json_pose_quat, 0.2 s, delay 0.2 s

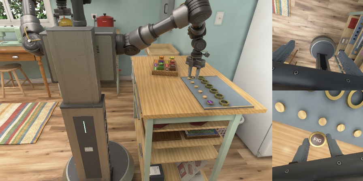R 97 -663 932, 0 -1 -100, -83 -55 1, 43. L 535 236 1181, 0 0 -100, 0 -100 0, 110. Base. Camera -893 -234 1390, 87 -5 -49, -6 -100 1
{"right": {"position": [0.097, -0.663, 0.932], "rotation": [0.004, 0.881, -0.473, 0.000], "gripper": 0.043}, "left": {"position": [0.535, 0.236, 1.181], "rotation": [0.000, -1.000, 0.000, 0.000], "gripper": 0.110}, "base": [0.000, 0.000, 0.000]}

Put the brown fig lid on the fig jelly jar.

{"right": {"position": [0.199, -0.635, 0.946], "rotation": [0.002, 0.873, -0.487, -0.001], "gripper": 0.041}, "left": {"position": [0.536, 0.236, 1.181]}}
